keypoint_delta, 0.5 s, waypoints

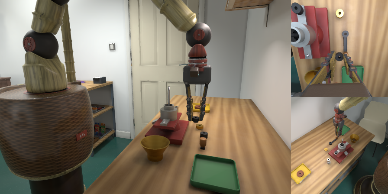R 181 224 634, 1 100 0, 94 -1 -33, 24. Base. Camera 346, -1 23 97, 100 3 0

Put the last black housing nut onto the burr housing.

R427476528512499464483500534 B500500500
